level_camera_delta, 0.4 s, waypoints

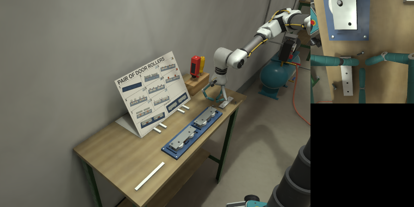R 329 793 1062, 0 100 0, -33 0 94, 16, tips 0 -15 167, 12 7 168, -12 7 168. Base. Camera 801, -1 60 80, 100 1 0

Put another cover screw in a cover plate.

R489525487500504499501t500499501i500500500m500500500 B500500500
